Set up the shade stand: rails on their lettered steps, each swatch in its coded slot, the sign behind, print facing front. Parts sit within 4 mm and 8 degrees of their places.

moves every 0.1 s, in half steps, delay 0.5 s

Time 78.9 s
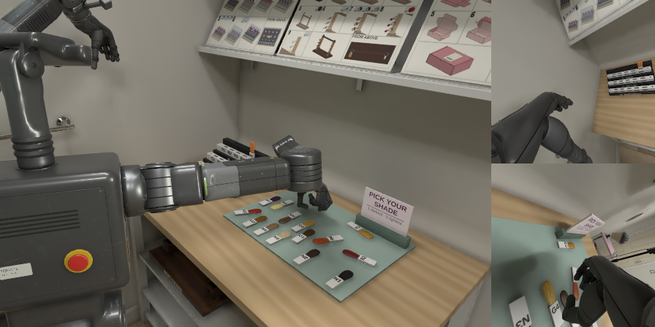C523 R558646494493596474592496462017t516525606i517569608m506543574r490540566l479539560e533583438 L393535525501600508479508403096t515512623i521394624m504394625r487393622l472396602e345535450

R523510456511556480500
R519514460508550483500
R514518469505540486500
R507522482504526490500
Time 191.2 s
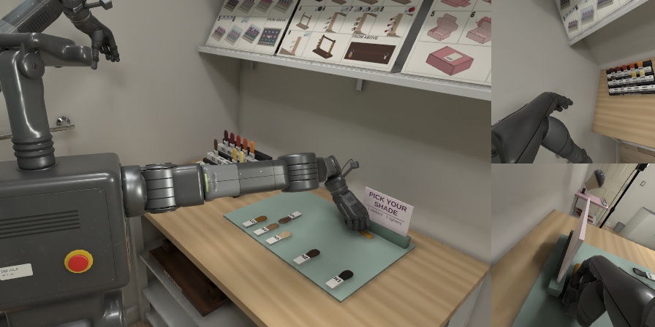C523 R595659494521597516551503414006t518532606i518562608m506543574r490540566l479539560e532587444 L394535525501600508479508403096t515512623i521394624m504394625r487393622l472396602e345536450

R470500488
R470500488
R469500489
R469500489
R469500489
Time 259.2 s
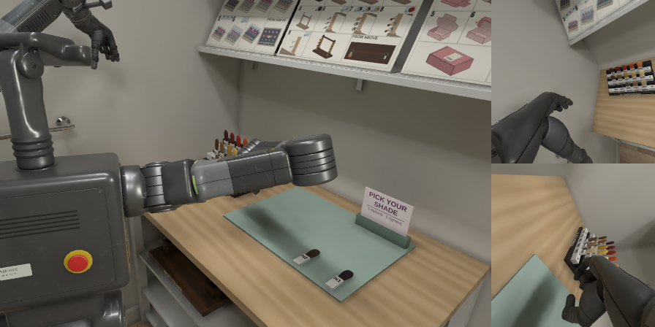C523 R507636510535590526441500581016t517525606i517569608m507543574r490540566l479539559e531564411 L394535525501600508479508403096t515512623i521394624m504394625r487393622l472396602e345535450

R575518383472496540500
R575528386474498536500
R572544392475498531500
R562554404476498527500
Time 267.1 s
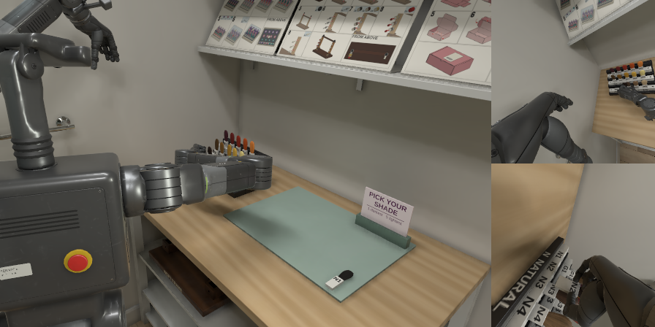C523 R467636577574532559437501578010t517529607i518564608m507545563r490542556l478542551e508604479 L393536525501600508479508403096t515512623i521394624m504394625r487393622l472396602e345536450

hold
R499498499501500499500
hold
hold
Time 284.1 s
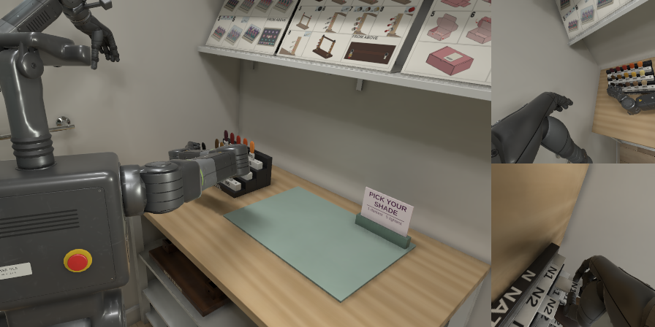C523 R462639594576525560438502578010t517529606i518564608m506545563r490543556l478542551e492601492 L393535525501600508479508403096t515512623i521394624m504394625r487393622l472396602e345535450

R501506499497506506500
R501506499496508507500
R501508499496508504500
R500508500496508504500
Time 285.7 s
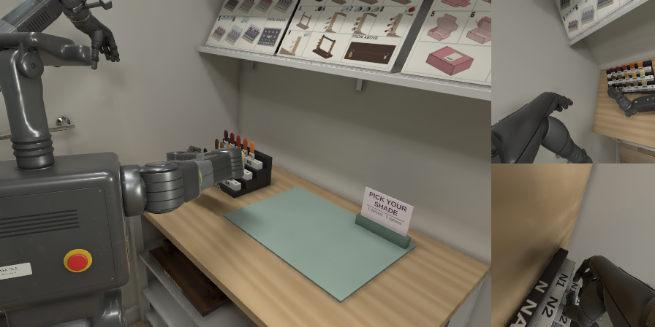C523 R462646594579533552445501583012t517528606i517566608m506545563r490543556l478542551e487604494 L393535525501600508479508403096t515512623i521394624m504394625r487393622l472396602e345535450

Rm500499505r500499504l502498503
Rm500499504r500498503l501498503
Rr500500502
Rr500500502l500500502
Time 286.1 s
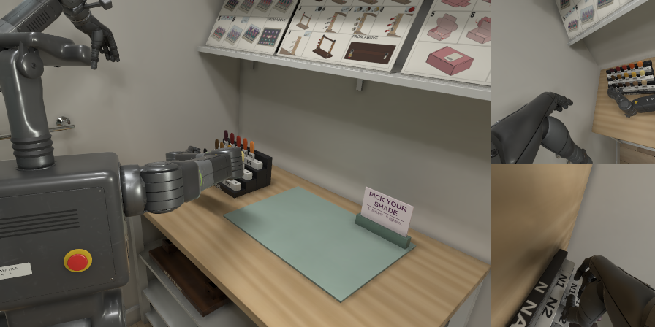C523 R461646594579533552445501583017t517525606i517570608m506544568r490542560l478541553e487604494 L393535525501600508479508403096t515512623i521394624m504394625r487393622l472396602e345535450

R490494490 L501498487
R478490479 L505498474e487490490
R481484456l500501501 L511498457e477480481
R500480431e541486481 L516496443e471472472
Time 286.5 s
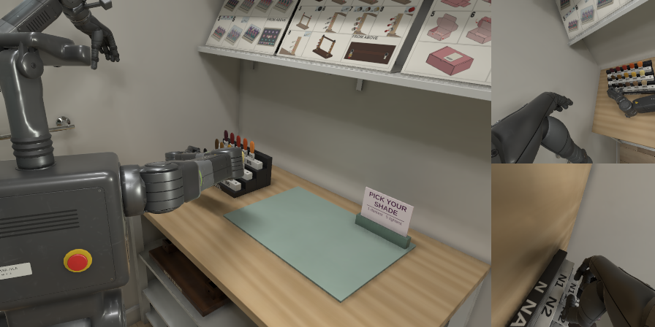C523 R461646593579533552445501583017t517525606i517569607m506543574r490540564l479538557e487604494 L393535525501600508479508403096t515512623i521394624m504394625r487393622l472396602e345535450

R527478409e567480465 L524496426e470462462
R544478395e580480452 L530496415e473462457
R552480389 L530500412e477470461
R549480395 L527500418e484478471
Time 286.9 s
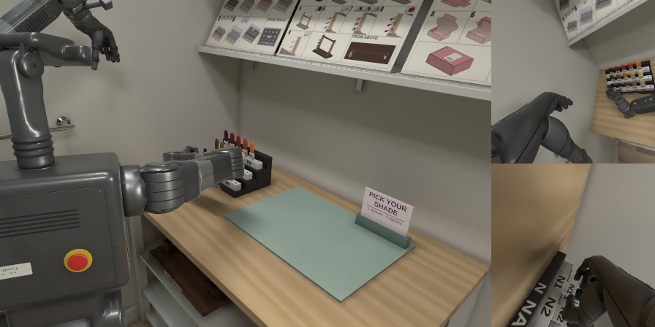C523 R458645591579533552445501583017t517525606i517569607m506543574r490540566l479538559e487604494 L394536523501600508479508403096t515512623i521394624m504394625r487393622l472396602e344535449

R543484410 L522498429
R534488425 L518498442
R526490444 L512498456
R516492463 L509498470
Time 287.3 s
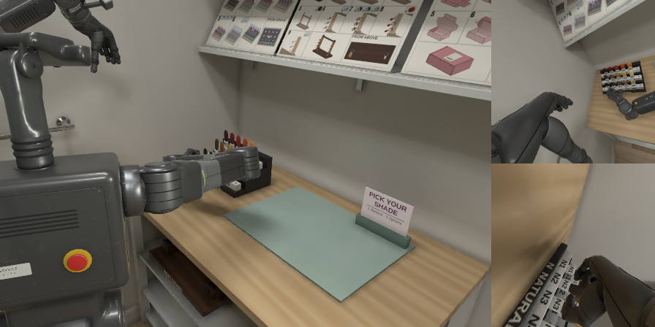C523 R464641573579533552444501583017t517525606i517569607m506543574r490540566l478539559e499601487 L400535508501600508479508403096t515512623i521394624m504394625r487393622l472396602e337528442

R510494479 L504498482
hold
hold
hold
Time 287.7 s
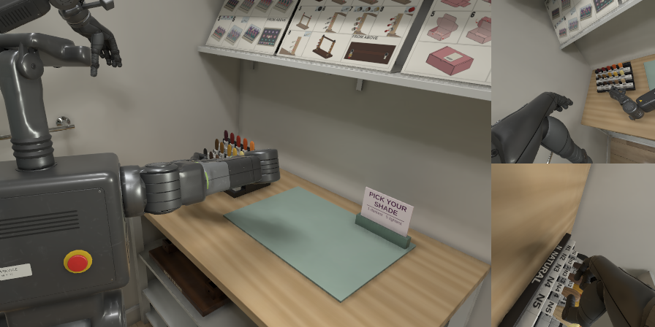C523 R472639556579533552444501583017t517525606i517569607m506543574r490540566l478539559e513598477 L405536495501600508479508403096t515512623i521394624m504394625r487393622l472396602e334524436

hold
hold
L499496496
L497496494
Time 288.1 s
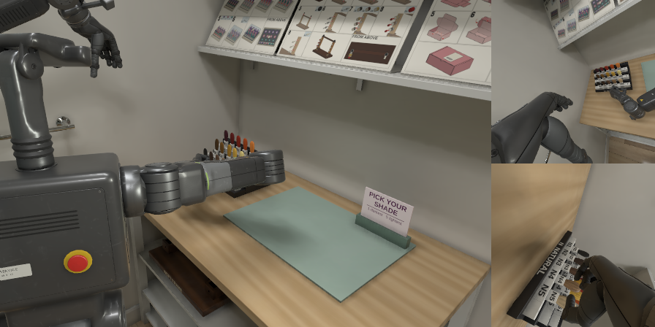C523 R474638552579533552445501583017t517525606i517569607m506543574r490540566l478539559e516597473 L406536493501600508479508403096t515512623i521394624m504394625r487393622l472396602e334523435

hold
hold
hold
B501500501
B510497510
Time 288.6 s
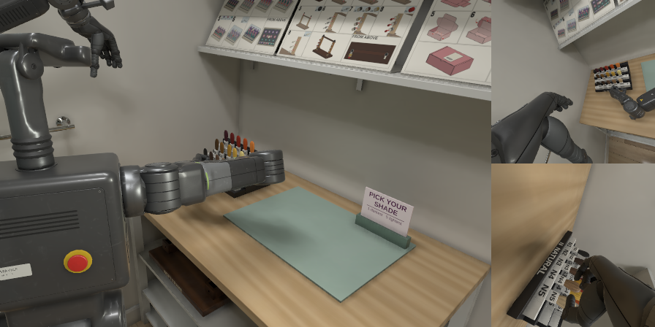C523 R474638553579533552445501583017t517525606i517569607m506543574r490540566l478539559e516597473 L406535493501600508479508403096t515512623i521394624m504394625r487393622l472396602e334523435

B524494524
B539490539
B547488547
B549488548
B544490543
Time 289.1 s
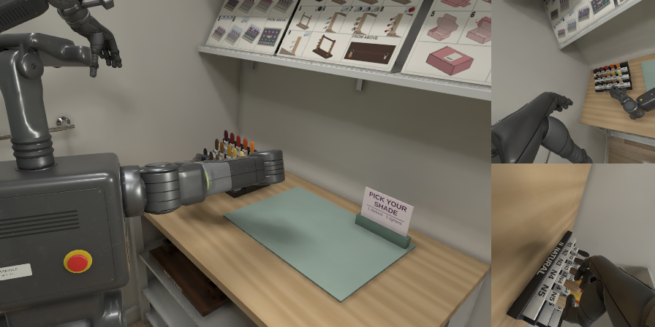C523 R474638553579533552445501583017t517525606i517569607m506543574r490540566l478539559e516597473 L405535492501600508479508403096t515512623i521394624m504394625r487393622l472396602e334523435

B532492533
B517496518
hold
hold
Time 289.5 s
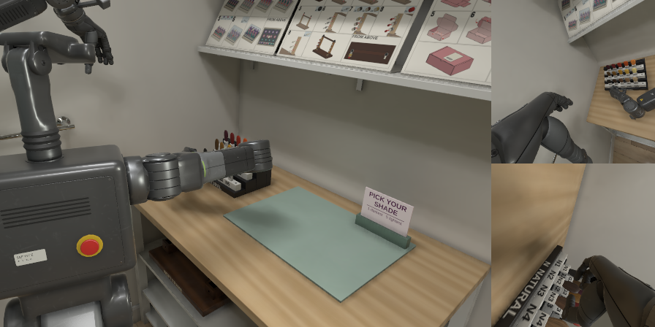C523 R457638573573533559437501577017t517525606i517569607m506543574r490540566l478539559e506597499 L395535507500600508489508401096t515512623i521394624m504394625r487393622l472396602e329523443

hold
hold
hold
hold
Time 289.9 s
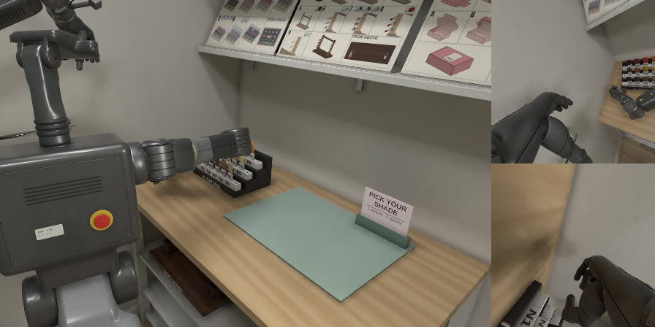C523 R437639593567533566429502571017t517525606i517569607m506543574r490540566l478539559e494597523 L381536521500600507498507400096t515512623i521394624m504394625r487393622l472396602e323523449

hold
R499496496500500500500
R499496496
hold
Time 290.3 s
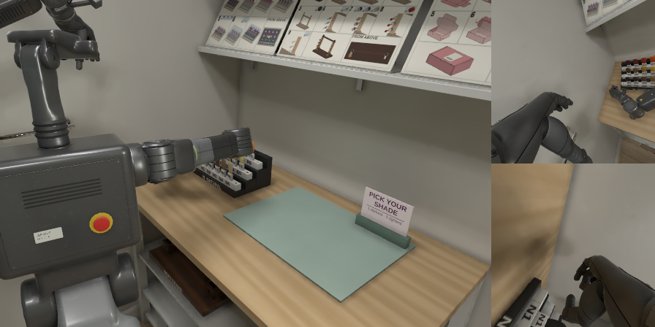C523 R438638592567533566430501571017t517525606i517569607m506543574r490540566l478539559e494597522 L383535519500600508498508400096t515512623i521394624m504394625r487393622l472396602e323523449

hold
Rt500499503i500502504m500500502
Rt501492511i500511513m499502516
Rt501479517i501525517m498516536
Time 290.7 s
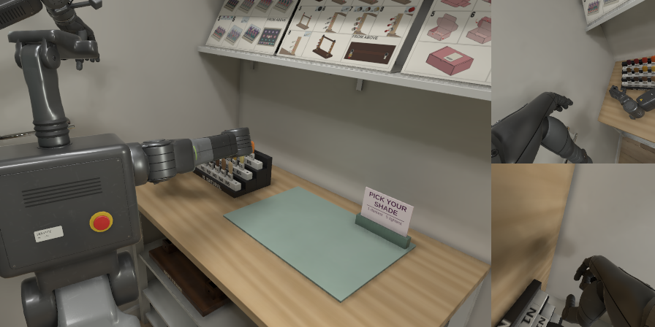C523 R438638592567533566430501571017t517525606i517569607m506543574r490540566l478539559e494597522 L382535520500600508498508400096t515512623i521394624m504394625r487393622l472396602e323523450

Rt501470514i503528512m499547546
Rt500473505i505520503m501558532
Rt497485499i506508499m502540512
Rt497493498i504504498m501522500
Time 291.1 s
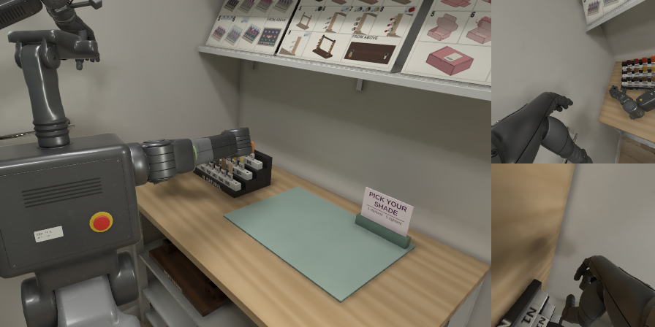C523 R438638592567533566430501571017t517524607i517570609m506543575r490540566l478539559e494597522 L382535520500600508498508400096t515512623i521394624m504394625r487393622l472396602e323523450

hold
Rm500505500
hold
hold
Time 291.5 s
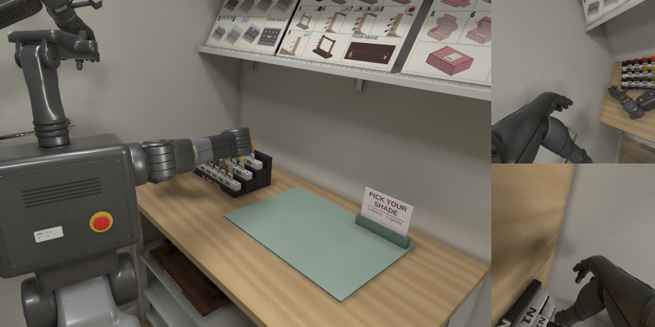C523 R438638592567533566430501571084t518495625i520602626m505585625r490540566l478539559e494597522 L382535520500600508498508400096t515512623i521394624m504394625r487393622l472396602e323523450

hold
hold
R513484490500502500500t500510502i501499500m500495500
R531470480499506501500t500515502i501493500m500490500
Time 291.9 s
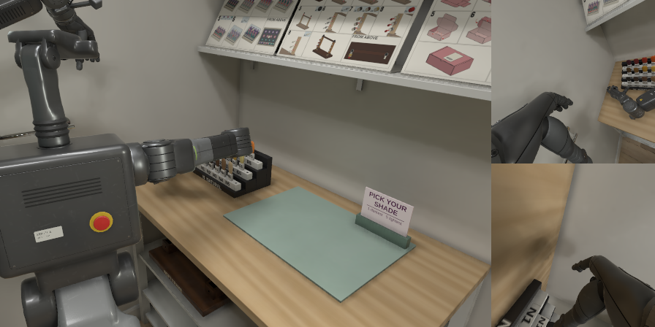C523 R438638592567533566430501571096t515488623i523601626m506606625r490540566l478539559e494597522 L382535520500600508498508400096t515512623i521394624m504394625r487393622l472396602e323523450

R553452465496512504500t500515501i500492499m500488500
R570442454496518507500t500511500m500488500
R588432444494522509500t500510499i500493499m500488500
R601432436494528509500t500512500i500489500m500488500
R608442432493530510500t500513500i500488500m500488500
R611454432493532510500t500511500i500488500m500488500
R615464431495534511500t500509500i500488500m500488500
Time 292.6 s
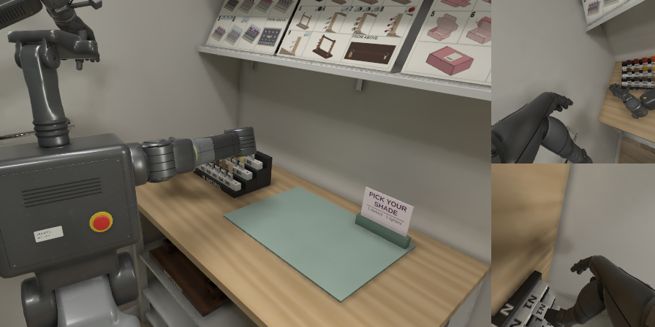C523 R443634589569535563432502574079t515501625i524593626m506597625r490540566l478539559e499595519 L382535520500600508498508400096t515512623i521394624m504394625r487393622l472396602e323523450

R616472429495536514500t500509500i500488500m500488500e547486395
R616478429495536514500t500509500i500489500m500490500e541494389
R619482429496538516500t500503499i500498499m500498499r500500499e532500386
R619486429496538516500t500500499i500498500m500499500r501500500e524502387
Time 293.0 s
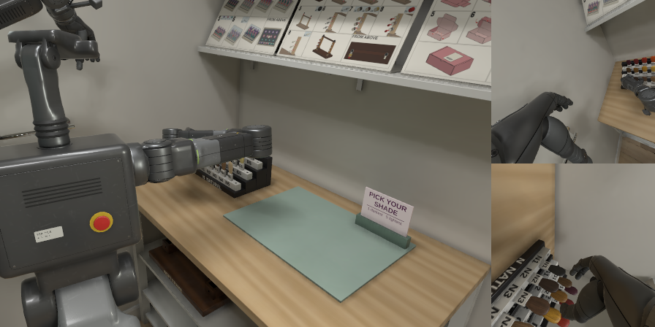C523 R463622577577542549446501584052t515515625i524582625m506582625r490540566l478539559e511589505 L383535520500600508498508400096t515512623i521394624m504394625r487393622l472396602e323523450

R622488429497540517500t500499500r501500500
R619490429499540516500t500505500i500496500m500496500r500500499l501500499
R619492429499540516500t500500501i500498500m500498500r499500500l501500500
R621494430500540517500t500501500e494510402
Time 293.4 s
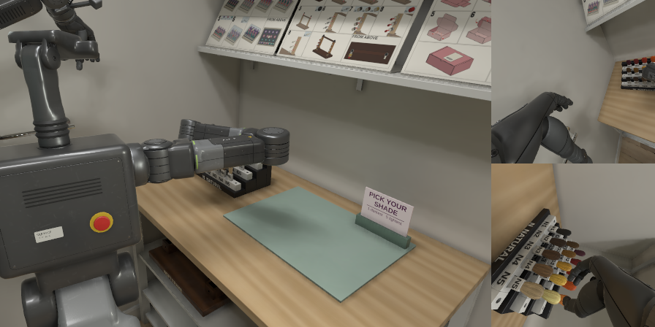C523 R487617562581551528467500594025t515527625i524567625m506567625r490540566l478539559e521586484 L383535519500600508498508400096t515512623i521394624m504394625r487393622l472396602e323523450

R621494430503540517500t500505499i500497499m500497499r500500499l500500499e489514414
R622494429503540517500t500501500i500499500m501500500r500500501l500500501e488520421
R622494429504540515500l500500501e486514431
R621496428504538515500i500502501m500501501r500500501l500500501e485512444
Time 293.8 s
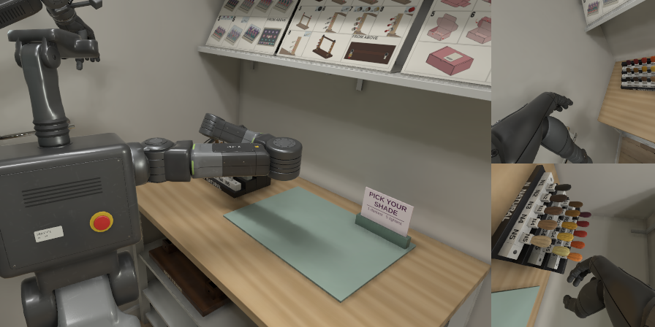C523 R511615547579561506493500600022t515528624i524565625m506565625r491540566l479539559e525586461 L383535519500600508498508400096t515512623i521394624m504394625r487393622l472396602e323523449

R621496428506538514500i500501500e487512454
R619494429507536513500e488512463
R619496429509536511500e491508475
R621496428509536511500e494506486
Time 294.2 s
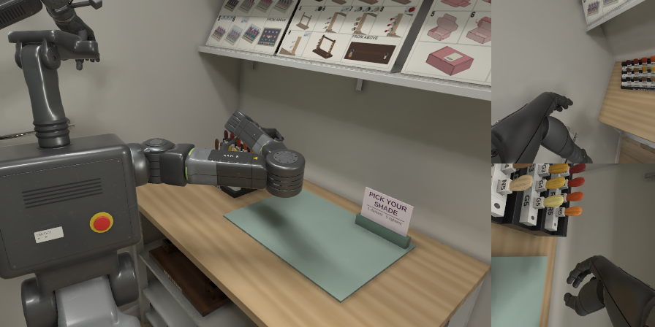C523 R536614533570570486520499598015t515532624i524562625m506562625r490540565l479539559e523589443 L383535519500600508498508400096t515512623i521394624m504394625r487393622l472396602e323523450

R621496428509534511500e497504492
R621496428509532508500e501504504
R621496428510530507500
R616496429509526506500
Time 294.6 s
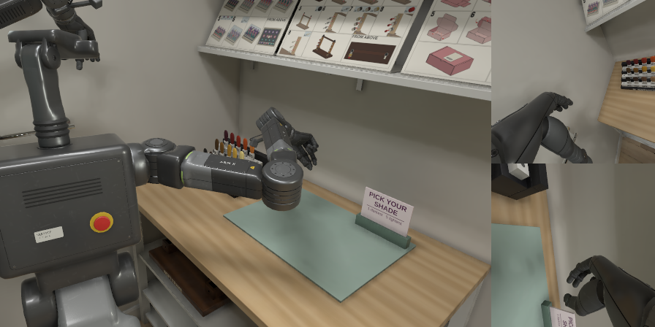C523 R560615518556578472545499589019t515530624i524564625m506564626r490540566l479539560e521591433 L383535519500600508498508400096t515512623i521394624m504394625r487393622l472396602e323523449

R611496432507524504500
R595502442506520503500
R574508455504514501500
R542516477503508500500
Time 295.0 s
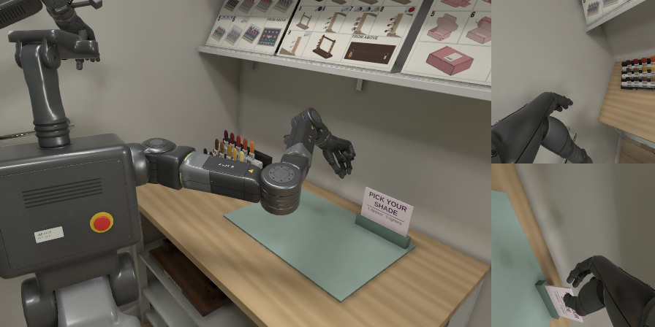C523 R584615503542584465565499576019t515530624i524564625m506564626r490540566l479539560e520592431 L383535519500600508498508400096t515512623i521394624m504394625r487393622l472396602e323523450

R515520493
R501514501
hold
R496498501
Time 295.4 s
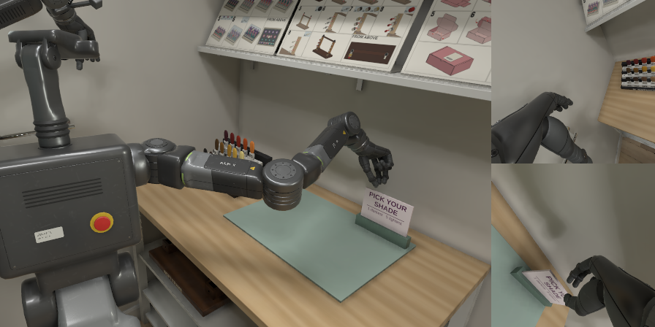C523 R606615489531588464577499563019t515530624i524564625m506564626r490540566l479539560e522591435 L383535519500600508498508400096t515512623i521394624m504394625r487393622l472396602e323523450

R496498501
hold
hold
hold
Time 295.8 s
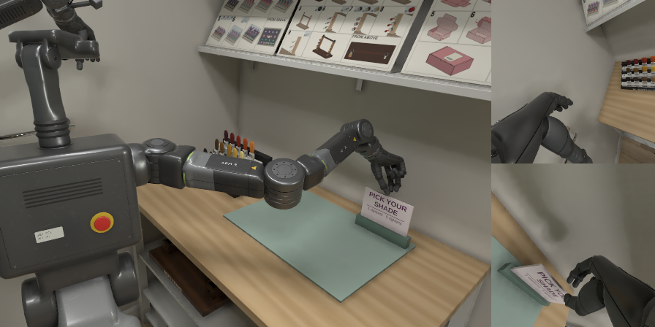C523 R612619486529588464580499561019t515530624i524564625m506564626r490540566l479539560e522592438 L383535519500600508498508400096t515512623i521394624m504394625r487393622l472396602e323523450

R496496504
hold
hold
R496498501
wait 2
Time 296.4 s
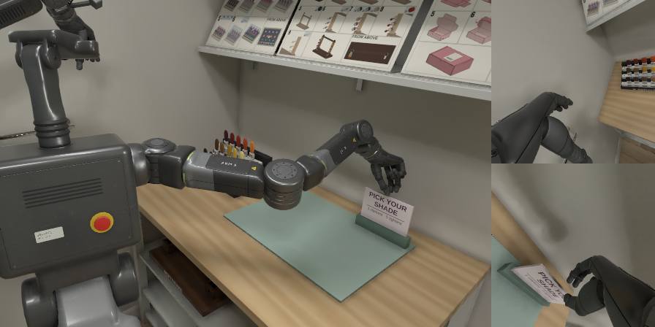C523 R612620486530588464580498561019t515530624i524564625m506564626r490540566l479539560e522592438 L383535519500600508498508400096t515512623i521394624m504394625r487393622l472396602e323523450

R496510501
R494524500
R494534500
R496536501
R497532503
R497522500
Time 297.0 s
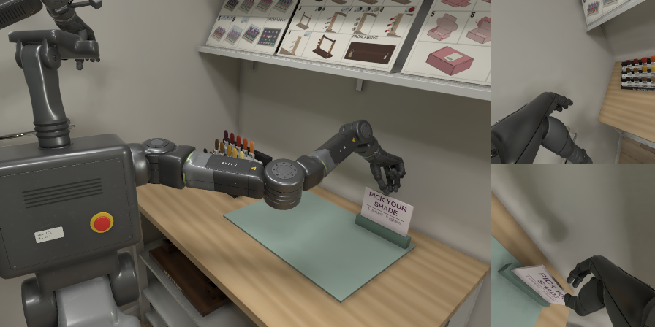C523 R612620487530588464579498561019t515530624i524564625m506564626r490540566l479539560e522592438 L383535519500600508498508400096t515512623i521394624m504394625r487393622l472396602e323523450

R497510500
hold
hold
Rt500503500i500498500m500497500
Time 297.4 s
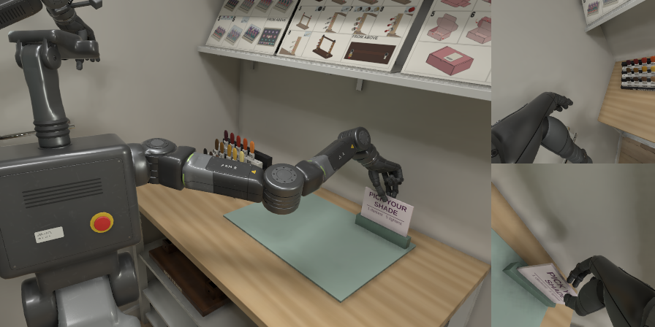C523 R612626487530588464579498561019t515530624i524564625m506564626r490540566l479539560e522596437 L383535519500600508498508400096t515512623i521394624m504394625r487393622l472396602e323523450

Rt500505500i500496500m500494500
Rt500505500i500496500
Rt500505500i500495500m500494500
Rt500504500i500495500m500494500
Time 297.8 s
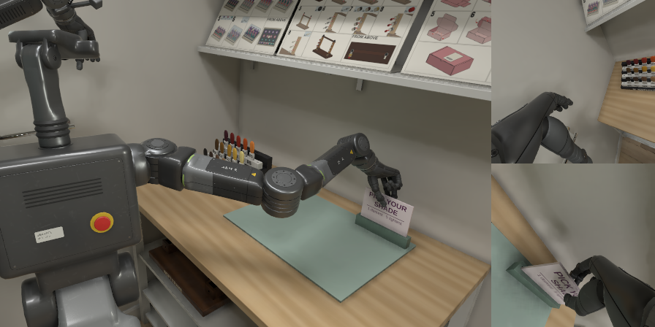C523 R612630487530588464580498561019t515530624i524564625m506564626r490540566l479539560e521597437 L383535519500600508498508400096t515512623i521394624m504394625r487393622l472396602e323523450

Rt500504500i500495500m500494500
Rt500501500i500495500m500497499
Rt500500499i500495500m500500499
Rt500505498i500499499m500496498
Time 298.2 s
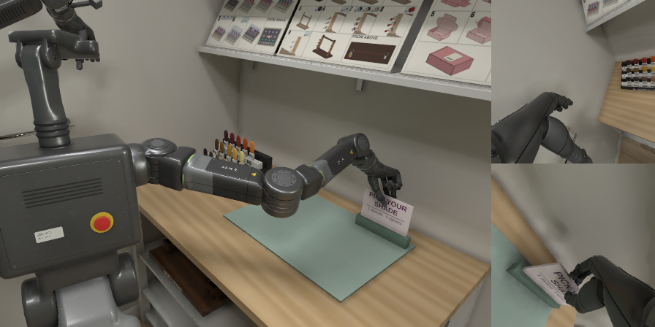C523 R612630487530588464579498561009t515535624i524560625m506558626r490540566l479539560e521597437 L383535519500600508498508400096t515512623i521394624m504394625r487393622l472396602e323523450

Rt501512496i499497498m499493497r500500498l500500498
Rt502518494i498495497m499491496r500500497l501500497
Rt502519494i498493498m499491496r500500497
Rr500500497l501501497
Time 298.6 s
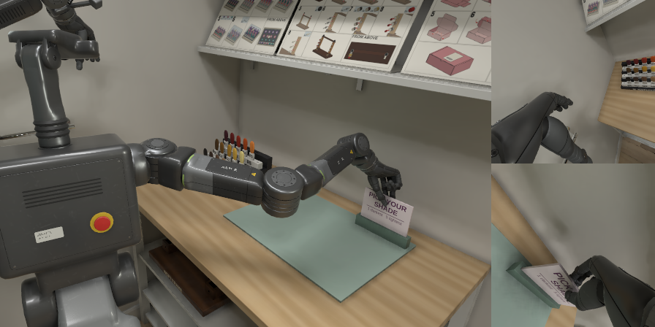C523 R612630487530588464579498561003t515536625i524554626m506554626r490540566l479539560e521597437 L383535519500600508498508400096t515512623i521394624m504394625r487393622l472396602e323523450

Rt502517494i498493497m499490495r500500497
R497494500r500500497l500500498
R497492500r500500497l500500498
R497486500
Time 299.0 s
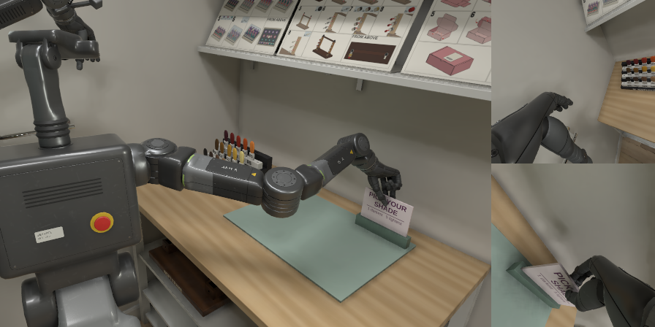C523 R612630487530588464579498561000t515538624i523553625m506553626r490540564l479539558e521597437 L383535519500600508498508400096t515512623i521394624m504394625r487393622l472396602e323523450

R496482501i499493497r500501497l500501498
R496476501
R496470501
R497466500r500501499l500501498
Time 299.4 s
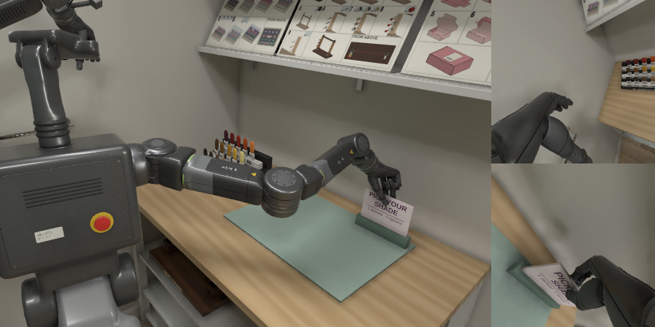C523 R612629487530588464579498561000t515539624i523553625m506554626r490540561l479540555e521597437 L383535519500600508498508400096t515512623i521394624m504394625r487393622l472396602e323523450

R497464500
R496466501
R496472501r499501499
R497478500500502500500
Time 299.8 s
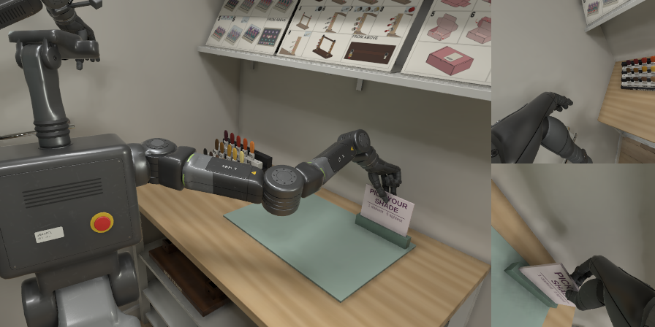C523 R612626487530588464579498561000t515539624i523553625m506554626r490541558l478541553e522596437 L383535519500600508498508400096t515512623i521394624m504394625r487393622l472396602e323523450

hold
hold
hold
R490480510
